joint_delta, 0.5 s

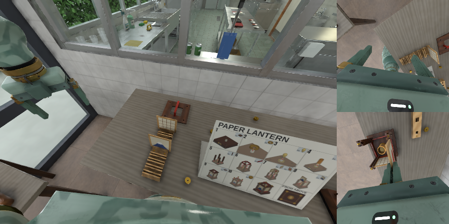R joints 57 110 -54 67 -118 116 -158, 202 -745 1145, -1 -1 -100, 99 -16 0, 4. L joints 123 80 -103 124 -120 123 -143, 349 364 1137, 0 0 -100, 57 -82 0, 110. Torso joints 379. Base. Camera 129 6 1411, 64 5 -77, 8 -100 0

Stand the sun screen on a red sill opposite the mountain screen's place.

R542507430533531449539496 L500500500500500500500500 B500500500
